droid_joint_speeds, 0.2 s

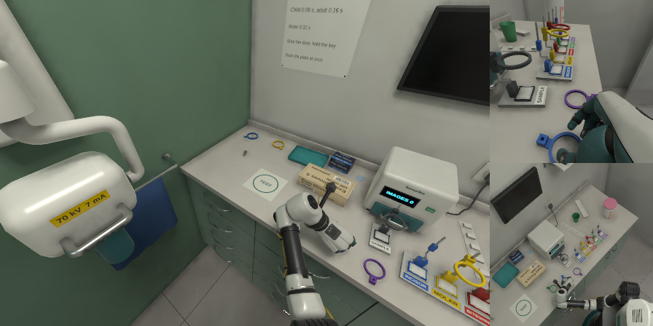R joints 17 -6 82 -54 -110 142, 419 -342 51, 33 -44 -84, -80 -60 0, 17, tips 15 24 124, 15 69 125, 6 43 73, -10 40 66, -22 39 60. Torso joints 456. Base. Camera 77 -5 669, 77 -2 -64, -3 -100 0

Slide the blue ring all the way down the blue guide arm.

[0.04, 0.05, -0.06, 0.06, 0.02, 0.02, 0.82, 0.000, 0.000, 0.000, 0.000, 0.000, 0.000, 0.000, 0.000, 0.000, 0.000, 0.000, 0.000, 0.000, 0.000, 0.000, 0.000, 0.000, 0.000, 0.00]
